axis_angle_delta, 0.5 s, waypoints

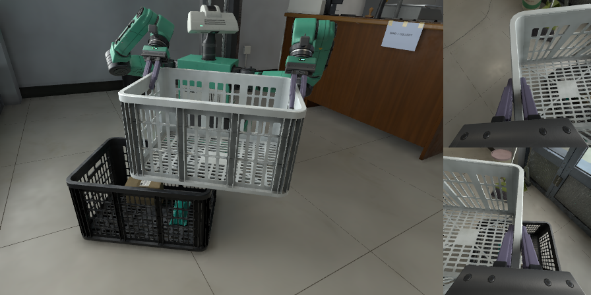R 507 -50 552, 73 11 -68, 14 -99 0, 14. L 490 418 548, 56 8 -82, 14 -99 0, 14. Camera 1254 403 790, -85 -22 -47, -28 96 5

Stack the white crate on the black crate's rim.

right position: 1.9 -20.6 -0.4; rotation: 0.06 0.18 0.98 2.3; gripper: 0.0
left position: -0.2 -20.6 -0.4; rotation: -0.09 -0.01 1.00 2.3; gripper: 0.0
